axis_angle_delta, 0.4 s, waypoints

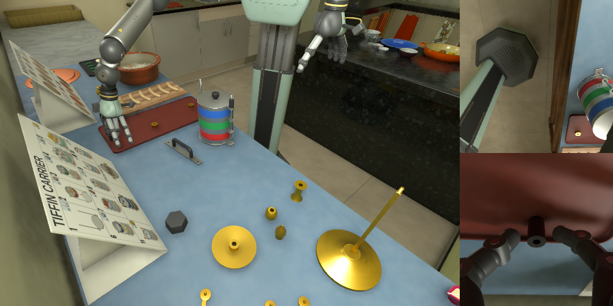R 722 -441 892, 25 -9 -96, 35 94 0, 31, tips 0 -25 145, 23 102 129, 0 23 147, -23 99 132. L 448 243 1182, -1 0 -100, 83 -56 0, 126, tips 0 85 139, 23 -84 140, 0 -84 140, -23 -84 140. Base. Camera 1237 248 1456, -70 -26 -67, -37 93 2

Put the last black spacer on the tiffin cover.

right position: 0.0 0.0 0.0; gripper: 2.0; thumb: 0.0 0.5 0.0; index: 0.0 0.0 0.0; middle: 0.0 -0.7 0.0; ring: 0.0 0.4 -0.4
left position: 0.0 0.0 0.0; rotation: -0.83 -0.56 -0.07 0.1; thumb: 0.0 0.0 -0.1; index: 0.0 -0.1 0.0; middle: 0.0 0.0 0.0; ring: 0.0 0.0 0.0
base: 0.0 0.0 0.0
